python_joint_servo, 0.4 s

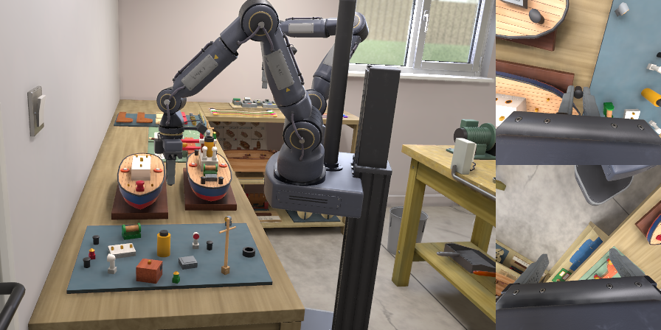R joints -9 -23 -28 108 -30 86 8, 227 -420 325, 0 1 -100, 43 90 1, 110. L joints 2 23 -15 109 -20 45 23, 413 327 128, 0 1 -100, -44 90 1, 15. Torso joints 552. Base. Camera 4 1571 563, 15 -95 -28, -98 -17 6
right.servo_j([-0.159, -0.404, -0.493, 1.886, -0.515, 1.507, 0.137])
right.gripper.move(0.110)
left.servo_j([0.044, 0.404, -0.265, 1.897, -0.344, 0.779, 0.410])
left.gripper.move(0.015)
torso.move(0.552)
base.move(0.000, 0.000, 0.000)

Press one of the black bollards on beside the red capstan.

left.servo_j([-0.013, 0.539, -0.204, 1.701, -0.319, 0.877, 0.399])
left.gripper.move(0.000)
